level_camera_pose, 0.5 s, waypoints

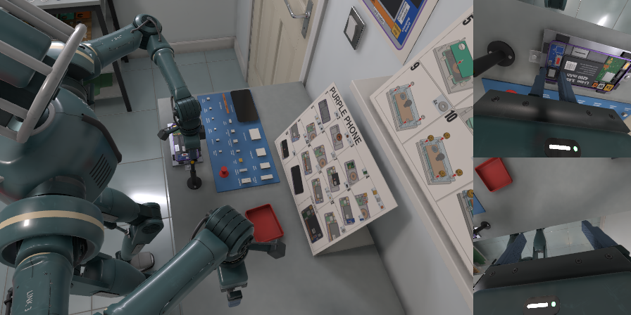R 8 723 218, 0 100 0, 22 0 -98, 110. L -110 970 688, 0 100 0, -21 0 98, 24. Base. Camera 1004, 3 82 57, 100 -4 0
R502681305500600500522500402110 L473743422500600500479500598024 B500500500

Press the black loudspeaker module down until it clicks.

L472742422500600500479500598000
